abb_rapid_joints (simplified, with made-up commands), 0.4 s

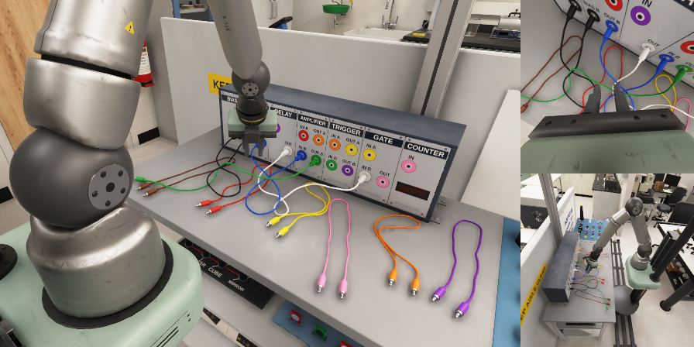R joints -8 25 -1 130 64 11 -90, 487 93 933, 31 21 -93, 57 -82 1, 24. Torso joints 571. Base. Camera -78 -336 1306, 69 50 -53, 59 -81 1
MoveAbsJ [-7.8,24.8,-0.8,130.2,64.0,11.1,-89.5], v10, fine, tool0;
g_MoveTo 23.7;
Set_torso [570.6];
Set_base [0.0,0.0,0.0];

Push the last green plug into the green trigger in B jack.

MoveAbsJ [-9.8,25.3,10.6,132.7,58.3,12.6,-101.8], v400, fine, tool0;
Set_base [0.0,0.1,0.0];
